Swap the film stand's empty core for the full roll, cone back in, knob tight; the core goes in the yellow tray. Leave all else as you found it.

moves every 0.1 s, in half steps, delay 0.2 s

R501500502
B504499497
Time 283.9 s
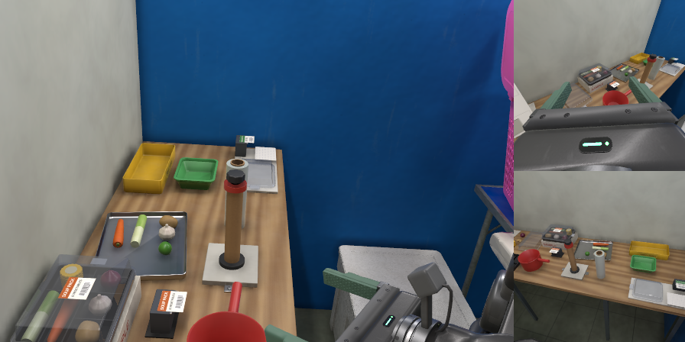C526 R519599363425519563563491577110e611546391

B513498489
B526495478
R494500507 B539492468
B549490460
B556488453
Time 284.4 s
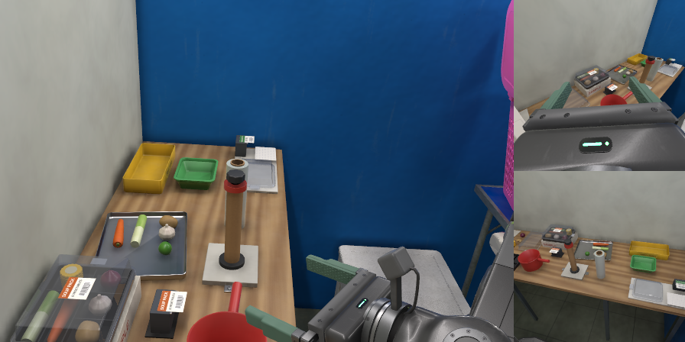C526 R506599381430519569569491572110e602546399

B560487449
B561487448
B559487450
B555488454
B547490461
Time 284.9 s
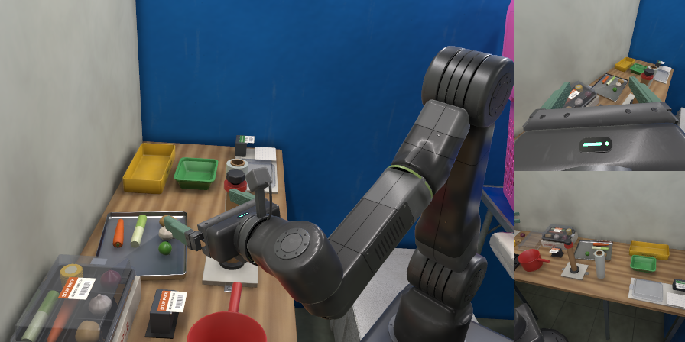C526 R477599430444519581581491558110e576545429

B537492469
B525495478
B512498489
hold
hold
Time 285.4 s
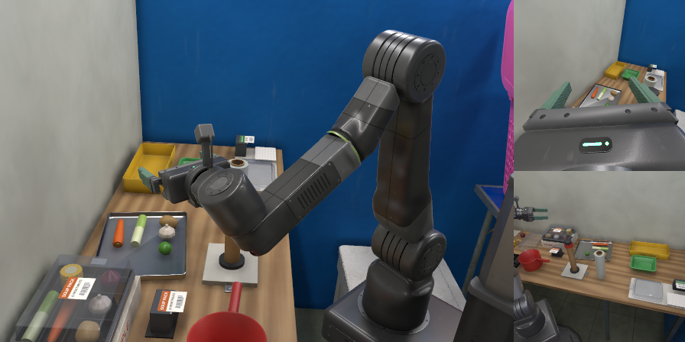C526 R467599454451519585586491551110e563545447

hold
hold
hold
hold
R507504512483504510500
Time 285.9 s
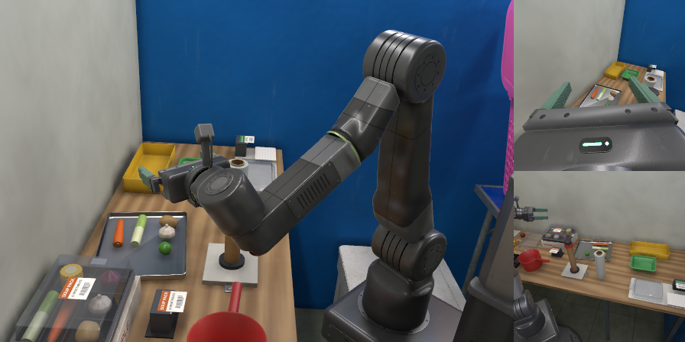C526 R468599453451519585585491551110e564546447

R514508524465510522500
R522512535450516532500
R525516540440522538500
R526518542434528538500
R528518543435532536460
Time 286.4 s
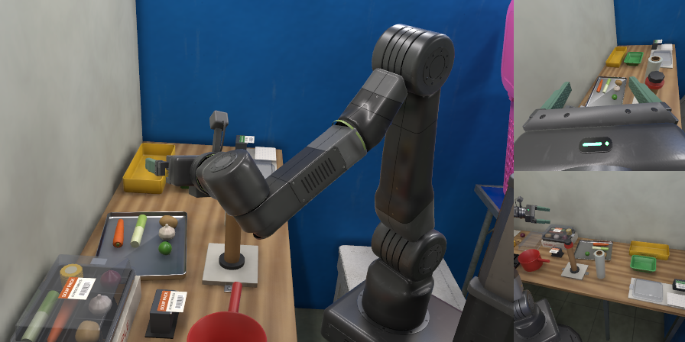C526 R472602461455541579589532534110e570543453

R528516543437536535460
R529516541438542531478
R529516541440546530500
R527516540443548526500
R529516541444552523500
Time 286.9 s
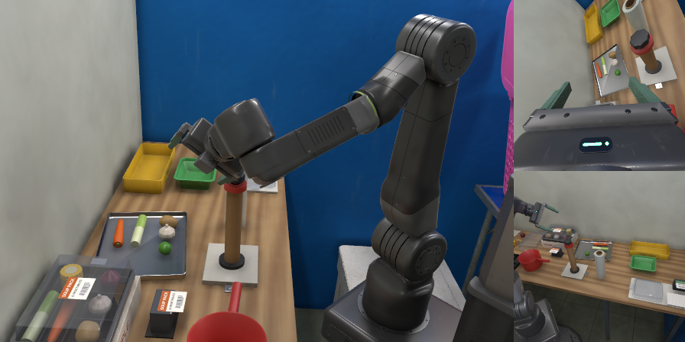C526 R479607472465570562574561473083e582540462

R529514539445556521492
R529512539448560517500
R529514539449562511486
R529514539452564508500
R530512537455566505476
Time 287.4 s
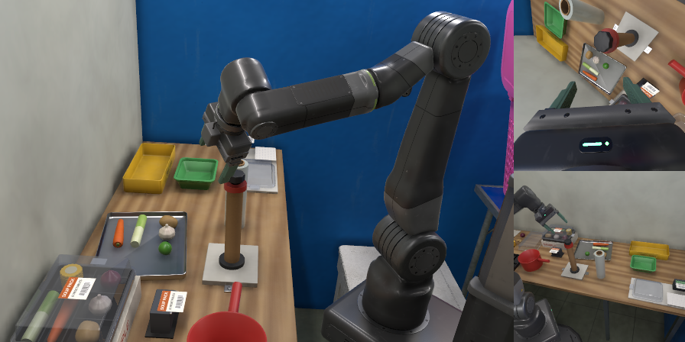C526 R486611481478589539537545419088e588540466

R530510537456568501500
R530510537460568496500
R528510534465566493491
R523508531472558490500
R517506521480540491500
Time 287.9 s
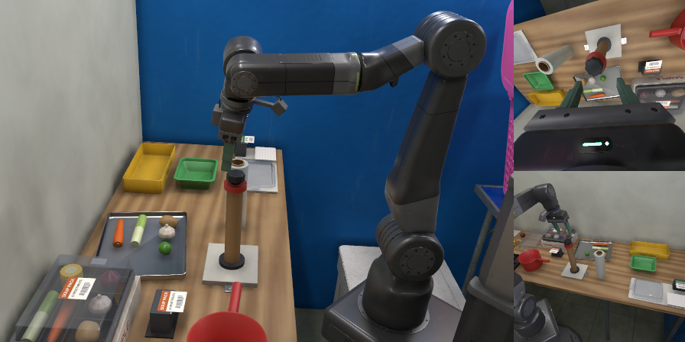C526 R493614491494599510477509403064e586540467

R511504513487524494500
R507500506495512497500
R503500503499506498500
R502500501
hold
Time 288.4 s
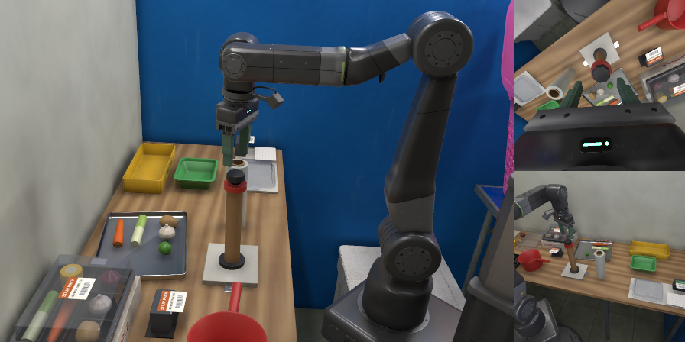C526 R496615494500600500456500410065e583540468

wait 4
R504500501
hold
R502498501
hold
R502504499
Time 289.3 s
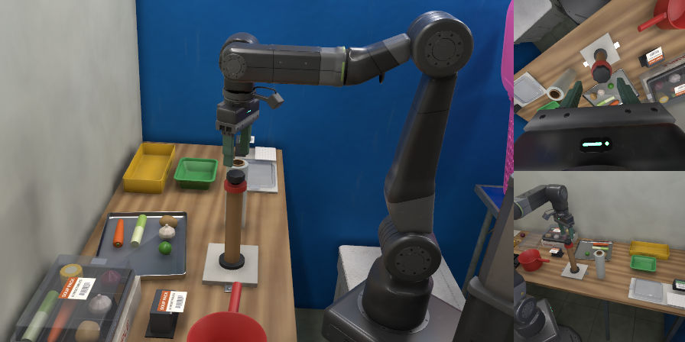C526 R496615494500600500456500410065e583540468

R503530495
R504554491
R502560494
R501550498499500502460
R501528498499500502460
R502508499500500500460
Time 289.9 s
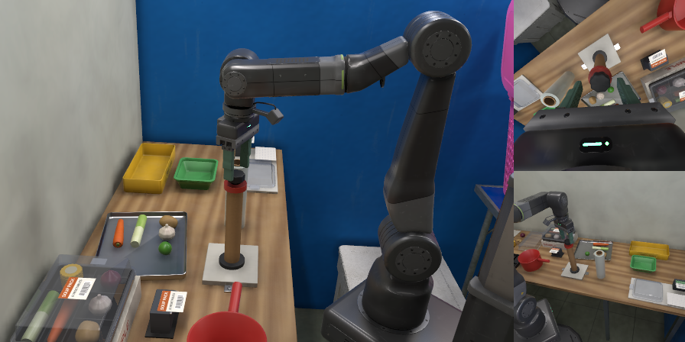C526 R496627493500600500456500410065e581540468

hold
hold
R502498501500500500460
R501498502500500500490
R501498502500500500490
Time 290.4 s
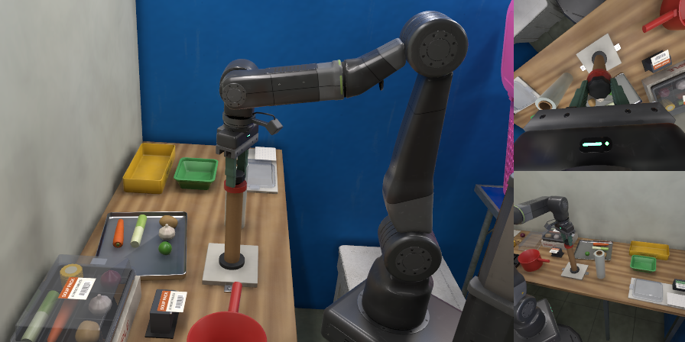C526 R497628492500600500456500410039e581540468

R501498502500500500490
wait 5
R501498502500456500500
R501498502499410502500
R502498501499390502500
R502498501500390500500
R502498501500390500500
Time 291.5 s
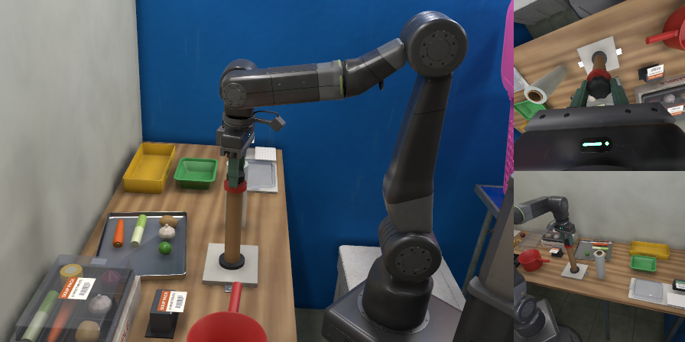C526 R497628493500600500496500400039e581540468

R502498501500390500500
R502498501500392500500
R502498499500392500500
R502498499500390500500
R502498499500390500500
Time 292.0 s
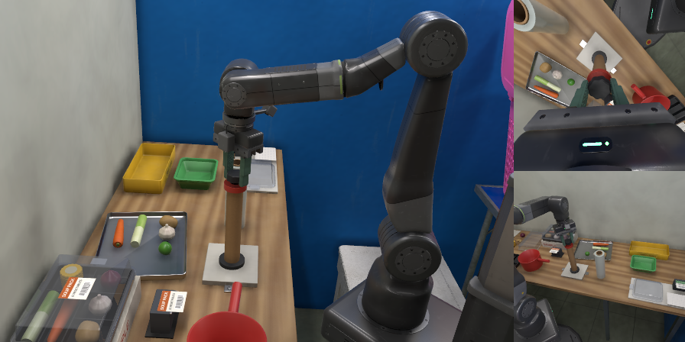C526 R496628493500600500589500454039e581540468

R502498499500392500500
R502498499500392500500
R504498499500392500500
R504498499500390500500
R504498499500390500500
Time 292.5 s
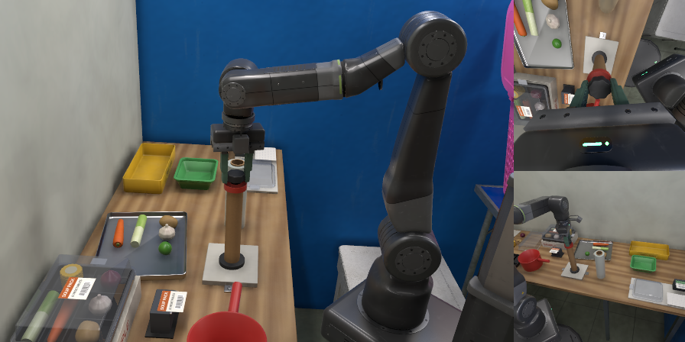C526 R496628493500600500591500542039e581540468

R504498499500398500500
R506498500500436500500
hold
hold
hold
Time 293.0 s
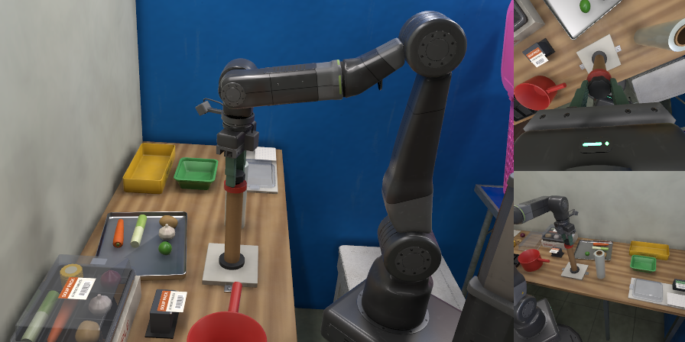C526 R496628493500600500533500594039e581540468

R504498501500500500500
hold
hold
hold
R502498501500500500500
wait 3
R502498501500500500513
hold
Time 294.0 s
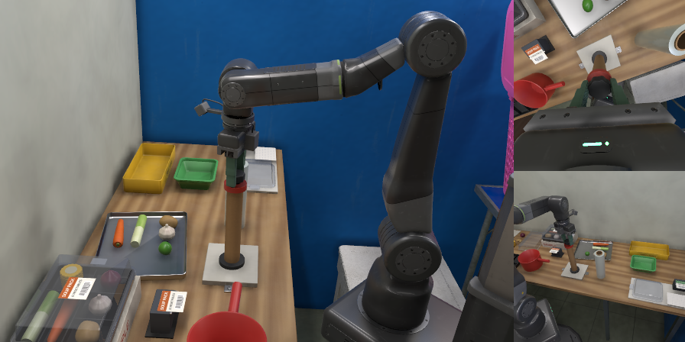C526 R496628493500600500532500595039e581540468

hold
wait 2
R502500501
R502500501500512500500
R504500499500556500500
R504500499500598500500
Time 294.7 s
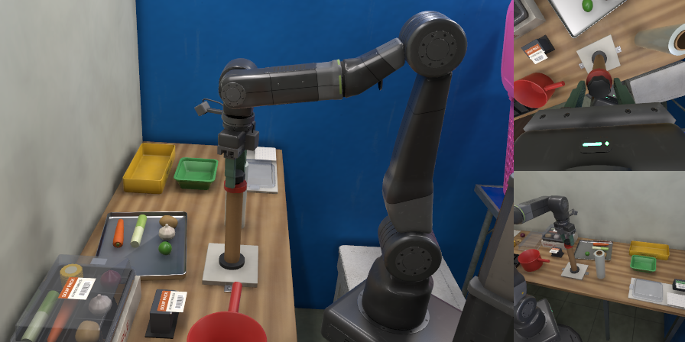C526 R496628493500600500541500591052e581540468

R504500499500616500500
R502498501500618500500
R502498501500618500500
R502500501500618500500
R502500501500618500500
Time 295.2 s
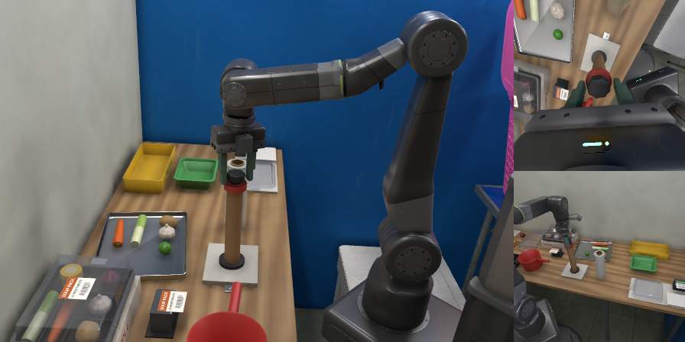C526 R497628493500600500600500508052e581540468

R502500501500620500500
R500498500500620500500
R500498500500618500500
R502500501500618500500
R502500501500618500500
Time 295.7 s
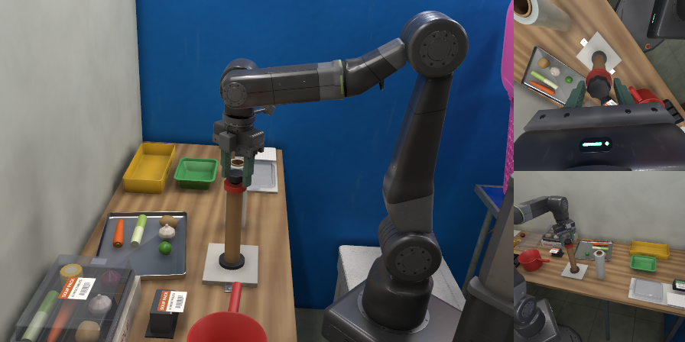C526 R497628493500600500560500420052e581540468

R502500501500618500500
R502500501500618500500
R502500501500618500500
R500498500499618502500
R500498500499620502500
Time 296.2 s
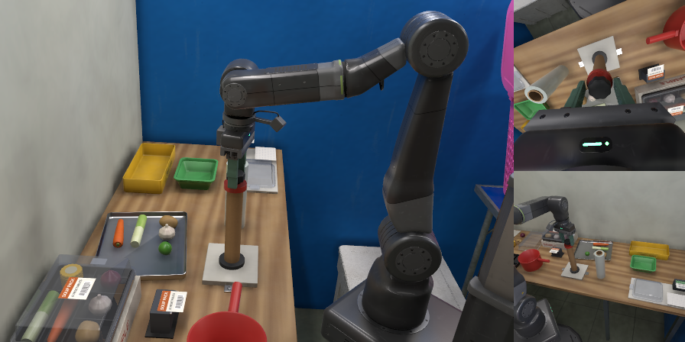C526 R497628493500600500455500411052e581540468

R502500501498620499500
R502500501498618499500
R502500501500618500500
R502498501500618500500
R502498501500618500500
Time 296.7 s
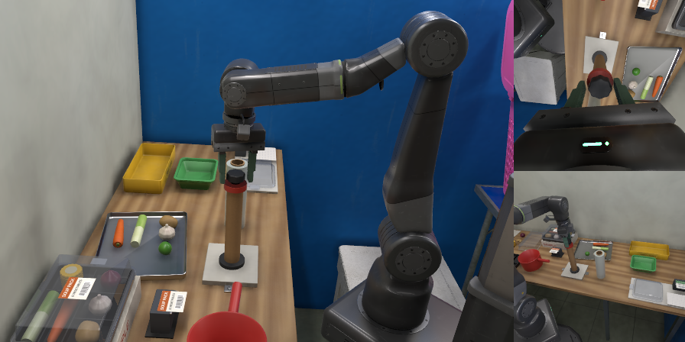C526 R497628493500600500400500501052e581540468

R500500500500618500500
R500500500500618500500
R502500501500620500500
R502498501500608500460
R502498501500564500460
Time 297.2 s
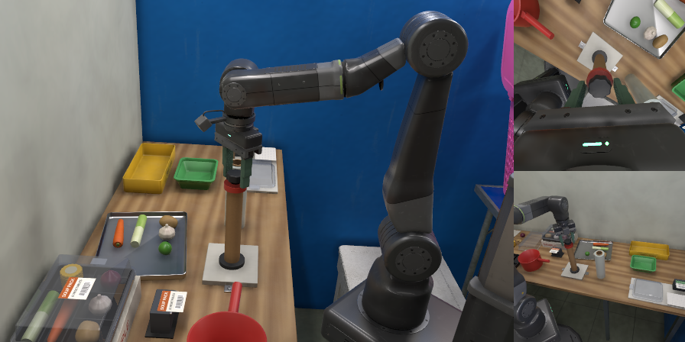C526 R497628493500600500456500590052e581540468

R500500500499522502460
R500500500499502502460
R500500500500500500490
R502500501500500500490
R502500501500488500490
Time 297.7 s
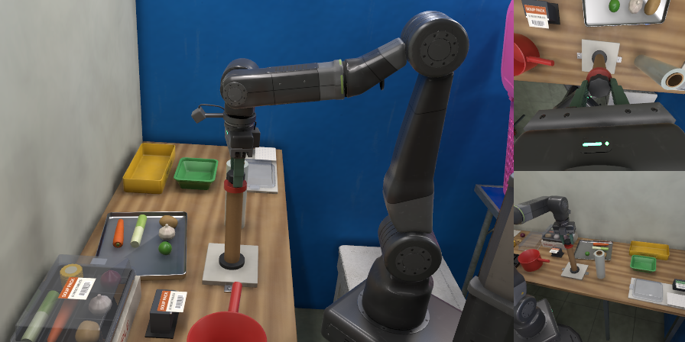C526 R497628493500600500484500599040e581540468

R502500501500446500500
R502500501500404500500
R501500498500384500500
R502500499500380500500
R502500499500382500500
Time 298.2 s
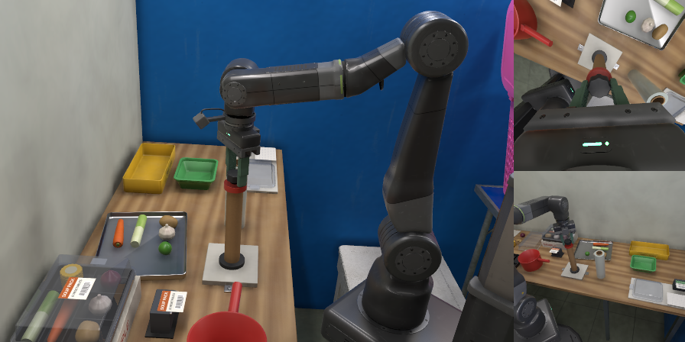C526 R497628493500600500423500564040e581540468

R502500499500382500500
R503500497500382500500
R503500497500380500500
R505500497499380502500
R505500497499382502500
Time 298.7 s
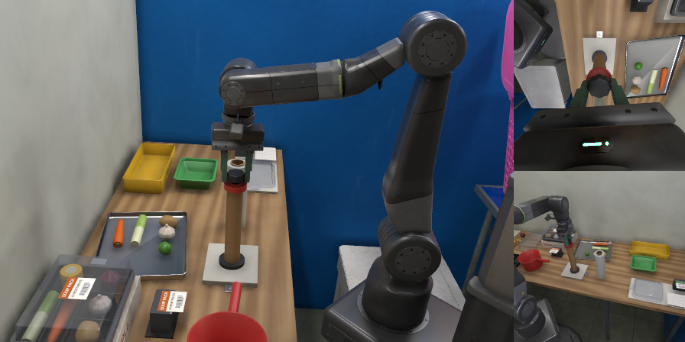C526 R496628493500600500409500459040e581540468

R505500497500382500500
R507500498500382500500
R507500498500380500500
R506500500500380500500
R506500500500382500500
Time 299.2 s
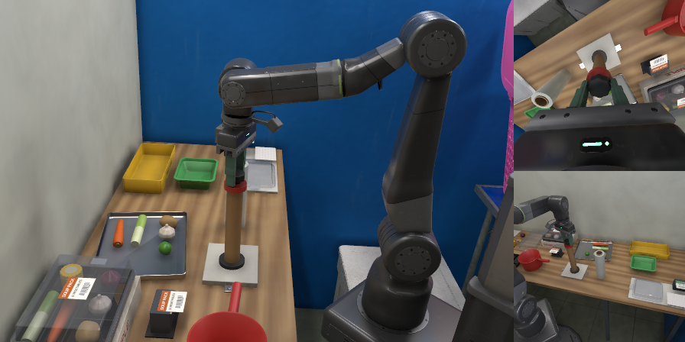C526 R496628493500600500496500400040e581540468

R506500500500382500500
R508500500500382500500
R506500502500382500500
R506500502500380500500
R506500502500380500500
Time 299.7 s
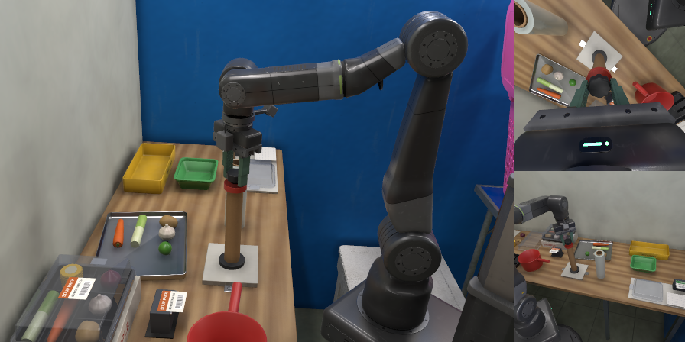C526 R496628492500600500582500442040e581540468

R505500503500382500500
R505500503500382500500
R503500503500382500500
R503500503500382500500
R503500503500380500500
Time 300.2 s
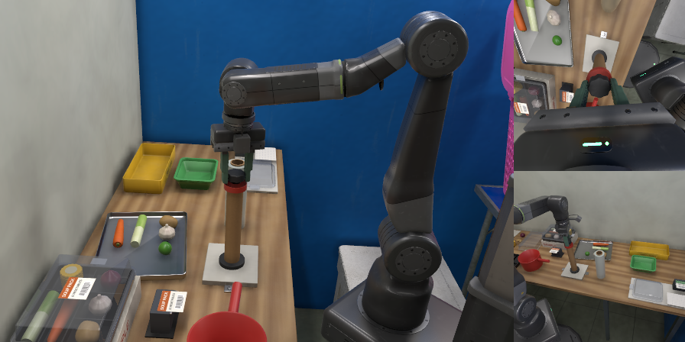C526 R497627492500600500582500557040e581540468

R501500502500392500500
R501500502500436500500
R501500502499478502500
hold
R501500502500500500500
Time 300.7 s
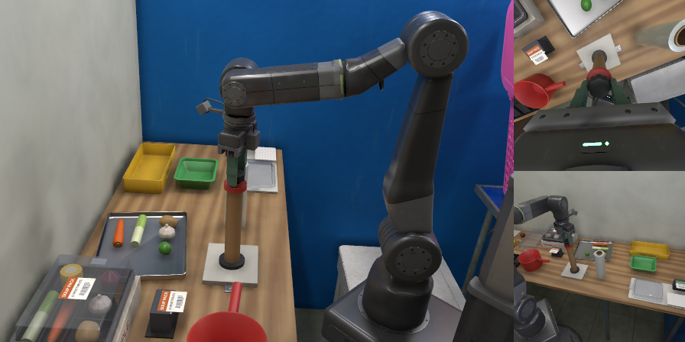C526 R497627492500600500533500594040e581540468

hold
R502500501500500500513
hold
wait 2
R500500500500512500500
R500500500500554500500
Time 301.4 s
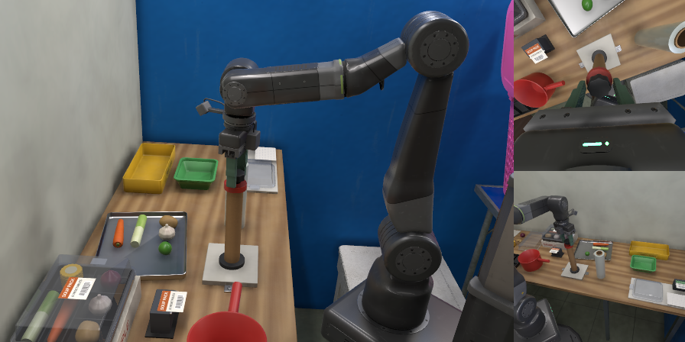C526 R497628492500600500533500594053e581540468

R502498501500596500500
R502498501500616500500
R502498501500618500500
R500500500500618500500
R500500500500620500500
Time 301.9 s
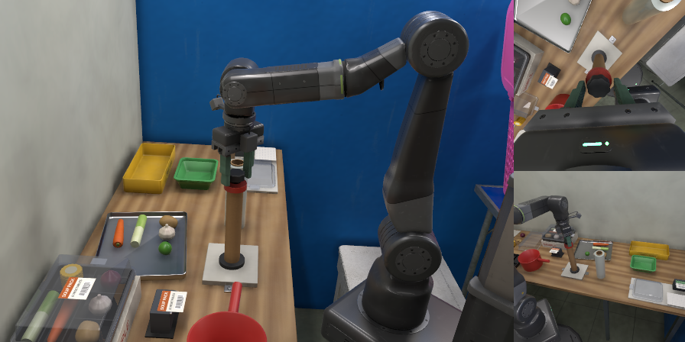C526 R497627492500600500587500549053e581540468

R502500501500620500500
R502500501500618500500
R502498501500618500500
R502498501500618500500
R502500501500618500500
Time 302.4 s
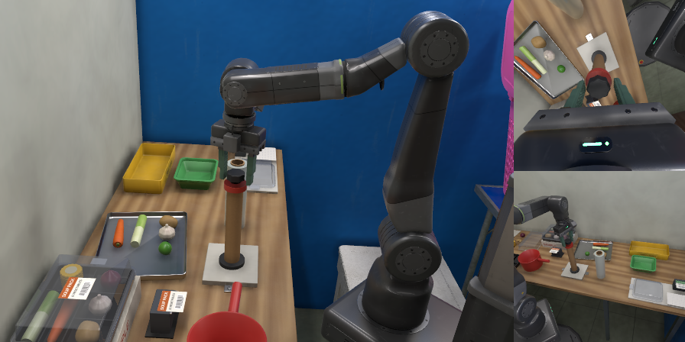C526 R497628492500600500576500435053e581540468

R500500500500618500500
R500500500500618500500
R502500501500618500500
R502500501500620500500
R502498501500620500500
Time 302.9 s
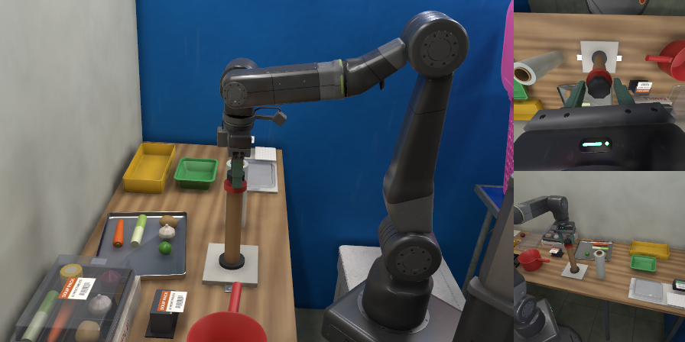C526 R497628492500600500476500403053e581540468

R502498501499618502500
R502500501499618502500
R502500501498618499500
R500500500498618499500
R500500500500618500500
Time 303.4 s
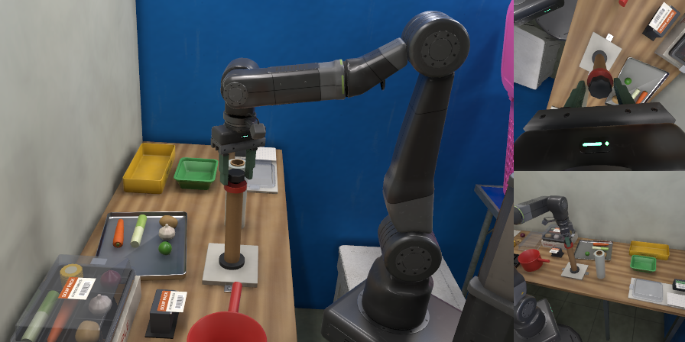C526 R497628492500600500405500468053e581540468

R502498501500618500500
R502498501500620500500
R502498501500620500500
R500500500500618500500
R500500500499606502460
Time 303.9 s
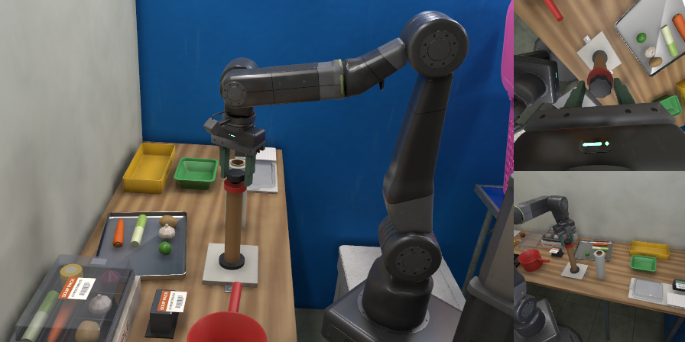C526 R497627492500600500438500578053e581540468

R502500501499564502460
R502498501500522500460
hold
R500500500500500500460
R502500501500500500490
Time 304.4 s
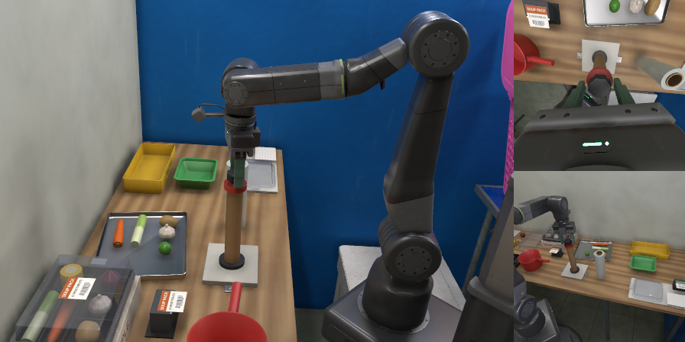C526 R497627493500600500483500599040e581540468

R502500501500488500490
R502500501500446500490
R502500501500404500500
R502500501500384500500
R502500499500382500500
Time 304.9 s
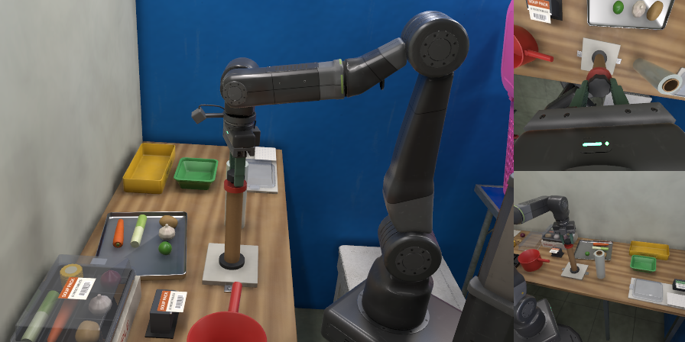C526 R497627493500600500458500591039e581540468

R502500499500382500500
R502500499500382500500
R503500497500380500500
R503500497500380500500
R505500497500382500500
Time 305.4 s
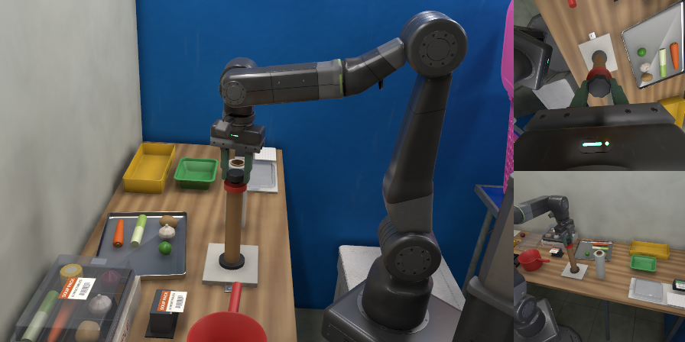C526 R496627493500600500400500503039e581540468

R505500497499382502500
R505500497499382502500
R507500498499380502500
R507500498500380500500
R506500500500382500500
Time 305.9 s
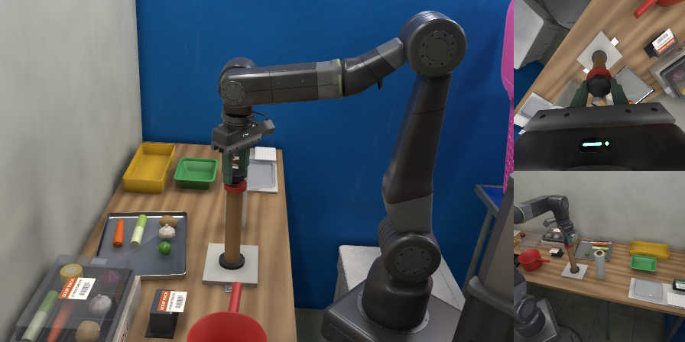C526 R496627493500600500463500407039e581540468

R506500500500382500500
R506500500500382500500
R506500500500382500500
R506500502500380500500
R506500502500380500500
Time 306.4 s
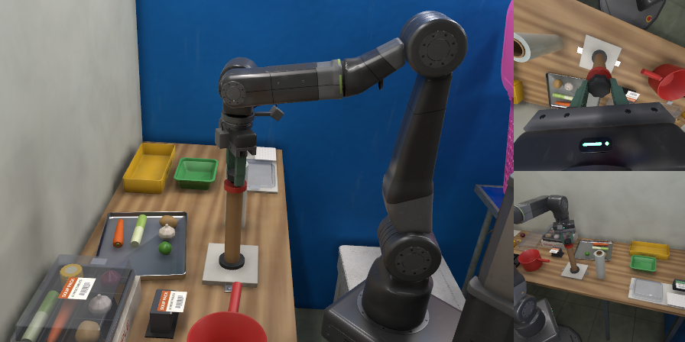C526 R496627492500600500567500425039e581540468

R506500502500382500500
R505500503500382500500
R505500503500382500500
R503500503500382500500
R503500503500380500500
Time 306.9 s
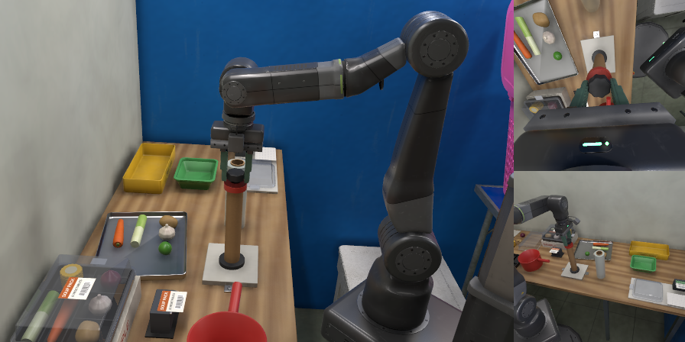C526 R496627492500600500599500516039e581540468

R503500503500380500500
R501500502500392500500
R501500502500436500500
hold
hold
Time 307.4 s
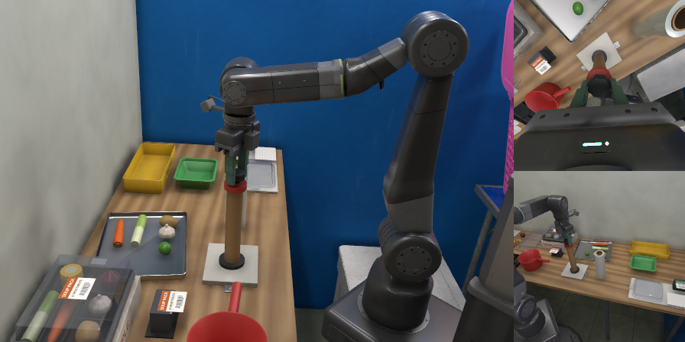C526 R497627492500600500537500593039e581540468

R501500502500500500513
hold
hold
hold
hold
R502500499500530500500
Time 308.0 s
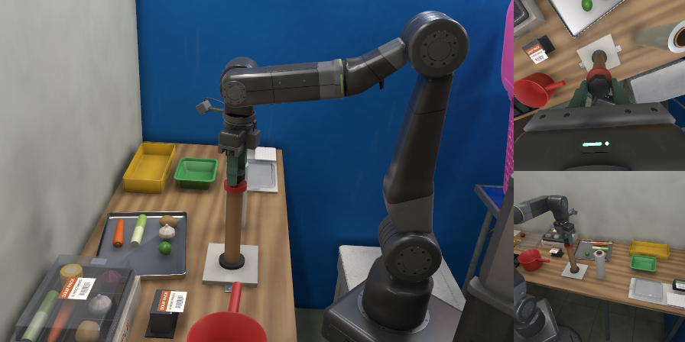C526 R497627493500600500534500594052e581540468

R502500499500578500500
R500498500500608500500
R500498500500618500500
R502500501500618500500
R502500501500618500500
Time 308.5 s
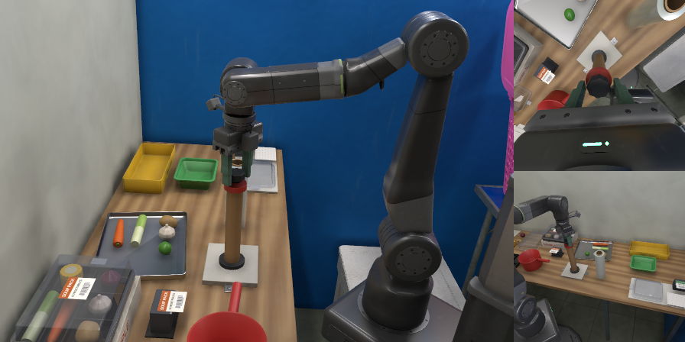C526 R497627493500600500581500559052e581540468

R502500501500618500500
R500500500500618500500
R500498500500620500500
R502498501500620500500
R502500501500618500500
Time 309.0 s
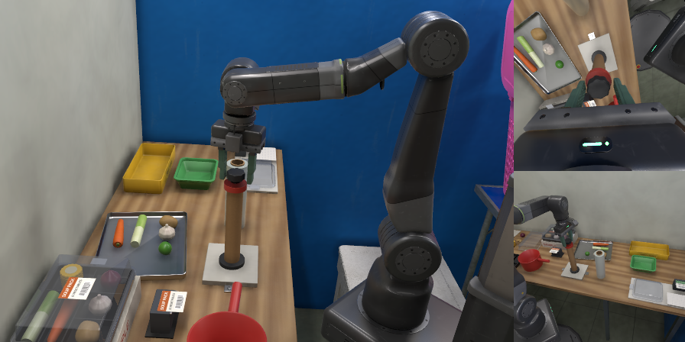C526 R497627492500600500589500454052e581540468

R502500501500618500500
R502500501500618500500
R502500501500618500500
R500500500498618499500
R500498500498618499500
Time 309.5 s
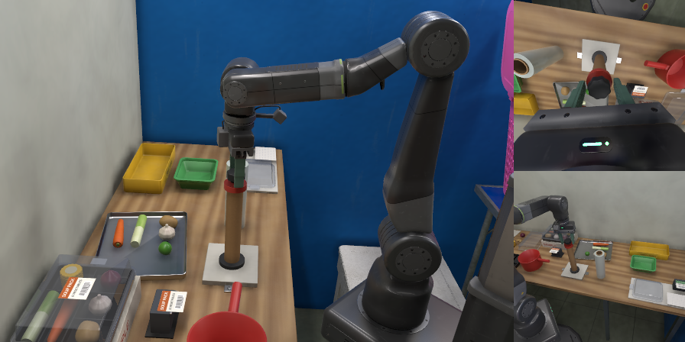C526 R497627493500600500487500401052e582540468

R502498501500618500500
R502498501500618500500
R502500501500620500500
R500500500500620500500
R500500500500618500500
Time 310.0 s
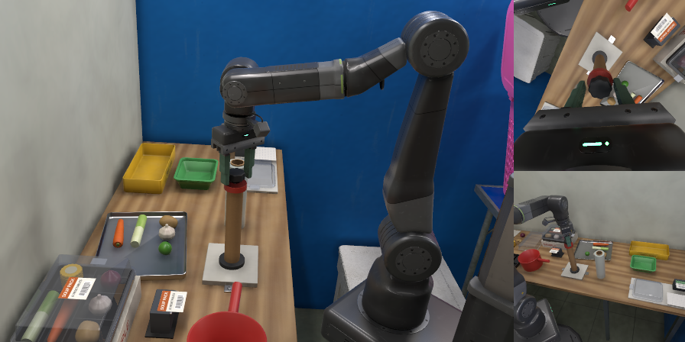C526 R497627492500600500410500457052e581540468

R502500501500618500500
R502500501500618500500
R502498501499618502500
R502498501499618502500
R502498501500618500460
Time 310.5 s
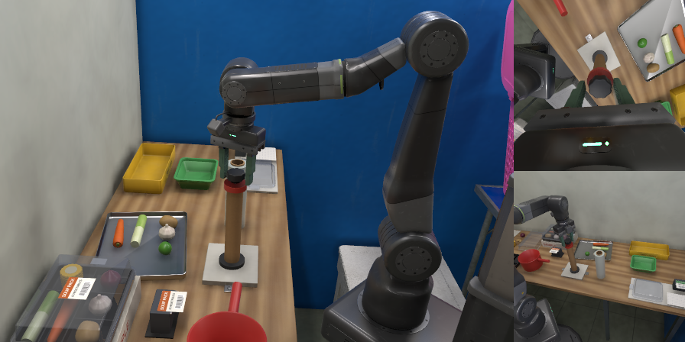C526 R497627492500600500422500562052e582540468

R500500500500588500460
R500500500500540500460
hold
R502500501500500500460
hold
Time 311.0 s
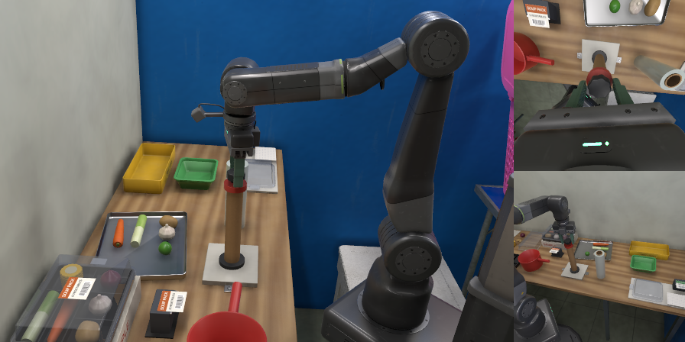C526 R497627493500600500483500599039e582540468

hold
R502500501500470500500
R502500501500422500500
R502500501500390500500
R502500499500382500500
R502500499500382500500
